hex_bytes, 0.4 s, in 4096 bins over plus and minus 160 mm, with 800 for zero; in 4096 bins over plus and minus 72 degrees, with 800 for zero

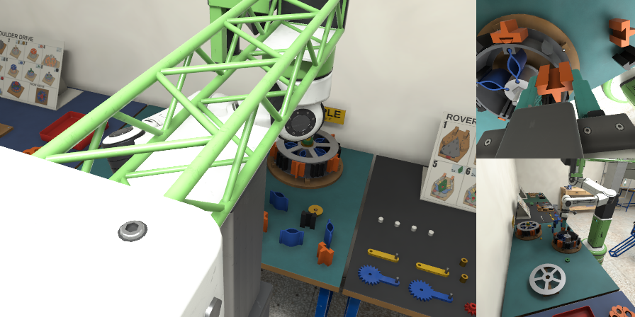R -32 830 1026, 0 100 1, 66 0 -75, 45. Base. Camera 984, 0 60 80, 100 0 0

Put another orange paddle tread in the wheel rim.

3036AF8158067FF5EDA62800800800
